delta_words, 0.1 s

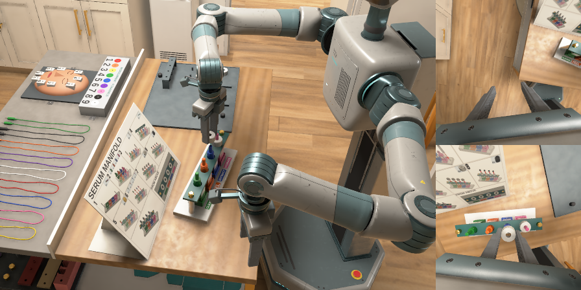R -12 987 1079, 0 100 0, 53 0 85, 37. L 89 905 593, 0 100 0, -19 0 98, 71. Base. Camera 1181, 1 69 72, 100 -2 0

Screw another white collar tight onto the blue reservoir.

R right 5 up 1 near 8 ccw 2 close 10 L up 1 away 1 tipaway 0 B500500500
